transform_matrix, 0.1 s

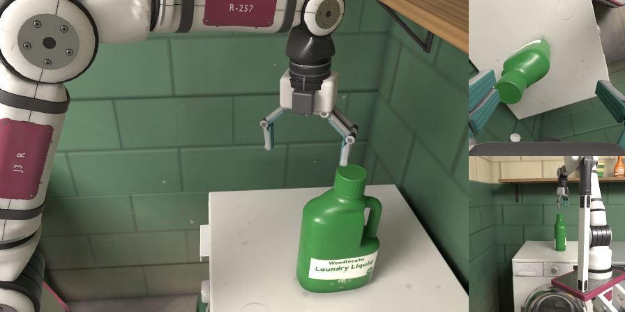R 749 -224 1192, 5 -3 -100, -34 94 -5, 120. Camera 214 -530 1574, 63 56 -54, 66 -75 0
matrix: -0.939 -0.342 0.048 0.749 -0.343 0.939 -0.034 -0.224 -0.033 -0.048 -0.998 1.192; gripper: 0.120

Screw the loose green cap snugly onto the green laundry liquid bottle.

done
